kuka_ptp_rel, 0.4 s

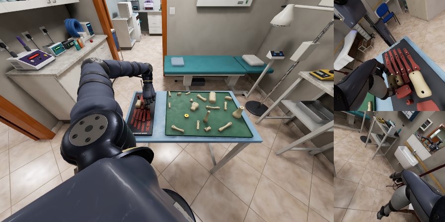R joints 40 124 -41 121 100 -46 23, 384 -492 285, 0 0 -100, 99 -17 0, 96, tips 15 -12 123, 21 106 124, 4 106 125, -13 107 122, -28 104 102. L joints 95 80 -120 67 124 -97 -143, 344 564 67, -1 0 -100, 57 82 0, 22, tips 15 -21 124, 15 -72 125, 7 -43 67, -10 -40 60, -20 -39 56. Torso joints 720. Base. Head 51 48. Camera 100 61 591, 43 52 -74, 77 -63 0

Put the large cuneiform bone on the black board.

L: PTP_REL {A1 -0.30, A2 -0.13, A3 -0.05, A4 -0.15, A5 0.13, A6 0.25, A7 -0.19}
L: GRIP(6.9)
L: SET_thumb({thumb_x -0.4, thumb_y 5.5, thumb_z 1.8})
L: SET_index({index_x -0.1, index_y -5.9, index_z 1.8})
